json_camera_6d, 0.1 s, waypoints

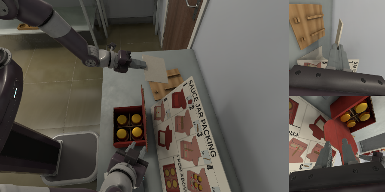R -22 177 500, 23 -17 96, -92 -36 16, 28. L -7 -138 676, 89 6 45, 44 -37 -82, 2. Base. Camera 734, 1 -49 -87
{"right": {"position": [-0.022, 0.177, 0.500], "rotation": [-0.323, 0.916, 0.239, -0.918, -0.365, 0.156], "gripper": 0.028}, "left": {"position": [-0.007, -0.138, 0.676], "rotation": [-0.116, -0.927, 0.357, 0.436, -0.371, -0.820], "gripper": 0.002}, "base": [0.000, 0.000, 0.000]}

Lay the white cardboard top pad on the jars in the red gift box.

{"right": {"position": [0.015, 0.193, 0.494], "rotation": [0.037, 0.985, 0.170, -0.998, 0.043, -0.034], "gripper": 0.028}, "left": {"position": [-0.096, -0.130, 0.601], "rotation": [-0.118, -0.925, 0.361, 0.432, -0.375, -0.820], "gripper": 0.000}, "base": [-0.001, 0.000, 0.000]}
